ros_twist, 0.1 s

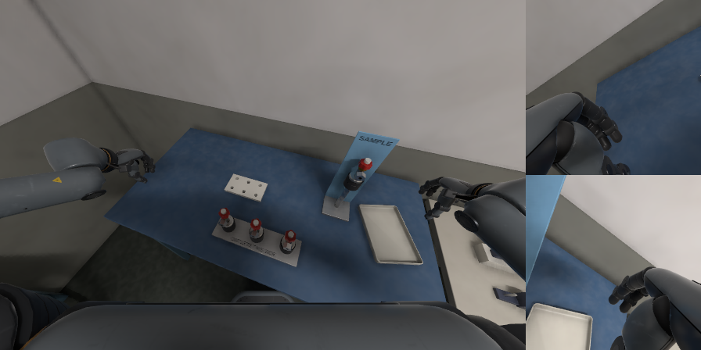R 384 -499 228, 0 0 -100, 91 -42 0, 71, tips 17 3 124, 28 90 125, 6 91 125, -13 41 67. L 499 400 223, 0 0 -100, -100 1 0, 27, tips 17 -25 124, 25 -68 124, 6 -69 124, -13 -40 67. Base. Head 0 52. Camera 125 0 697, 62 0 -79, 0 -100 0

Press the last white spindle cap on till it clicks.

finished: true
